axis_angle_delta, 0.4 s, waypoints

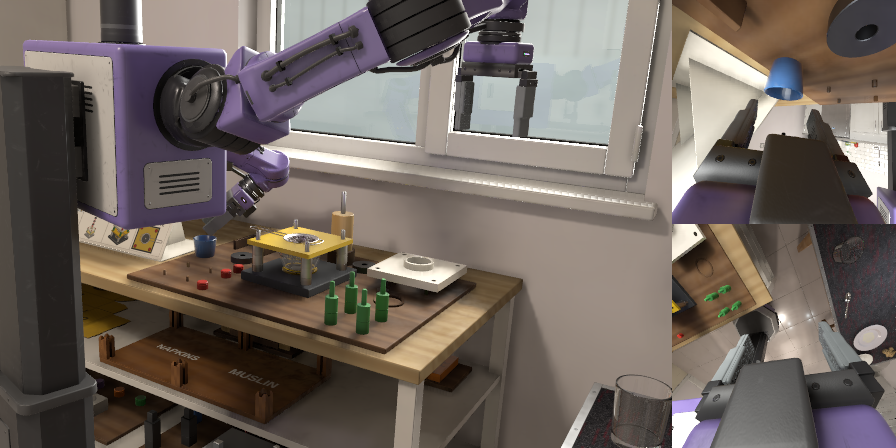R 450 -400 419, 0 0 -100, 0 -100 0, 94. L 461 386 93, -63 39 -67, -53 -85 0, 72. Base. Camera -449 -992 515, 68 69 -24, 72 -69 4

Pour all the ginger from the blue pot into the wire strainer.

right position: 0.0 0.0 0.0
left position: -0.1 0.4 -0.3; rotation: 0.05 0.13 -0.99 3.5
base: 0.0 0.0 0.0
